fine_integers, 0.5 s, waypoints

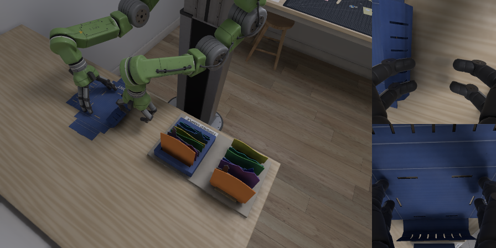R 461 -181 840, -2 33 -94, -100 -5 0, 126, tips 18 -75 146, 18 73 147, -18 74 147, -18 -74 147. L 449 12 873, -5 -17 -98, -16 97 -16, 48, tips 18 32 131, 18 -32 130, -18 -32 131, -18 31 130. Base. Camera 811 417 1574, -50 -26 -82, -54 84 6
46124,-18069,84045,-20946,19883,3611,12610,1821,-7451,14646,1842,7337,14679,-1842,7367,14672,-1842,-7367,14673,44893,1220,87293,2468,-30578,2534,4820,1814,3202,13087,1842,-3218,13044,-1842,-3230,13074,-1842,3146,13028,0,0,0

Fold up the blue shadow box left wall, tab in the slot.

45958,-17992,83244,-20873,19823,3681,11677,1871,-7148,14758,1842,6137,15079,-1842,7362,14674,-1842,-7362,14674,45077,-694,85684,2580,-30610,3002,4785,1815,3185,13079,1842,-3170,13062,-1842,-3231,13079,-1842,3111,13018,13,5,0
